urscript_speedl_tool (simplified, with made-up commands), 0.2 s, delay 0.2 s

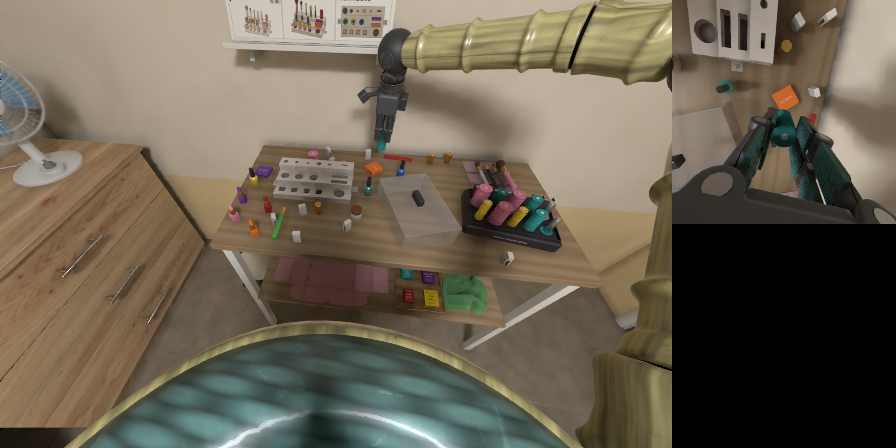R 150 404 710, 4 98 21, 28 -21 94, 27. Camera 582, 0 77 64, 100 0 0

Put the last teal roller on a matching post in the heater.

speedl(in_tool([-0.227, -0.062, -0.012, 0.07, -0.02, 0.00]), a=5)
rq_move(215)
